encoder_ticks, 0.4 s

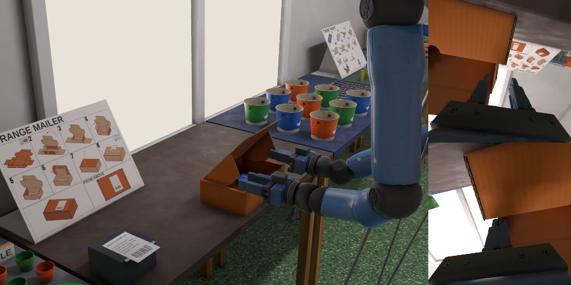R joints -31 -17 83 -124 -39 132, 481 -113 872, 100 -1 1, 1 100 2, 2. L joints -39 -21 88 -113 -47 123, 443 112 877, 100 5 0, -5 100 -1, 43. Torso joints 726. Base. Camera -215 1233 1513, 53 -76 -37, -82 -57 1
1698,1857,2994,640,1604,3545,2,1601,1809,3045,757,1513,3451,43,726,0,0,2048

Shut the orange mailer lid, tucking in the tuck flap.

1697,1858,2992,637,1600,3549,1,1656,1760,3303,1219,1533,2848,60,726,0,0,2048
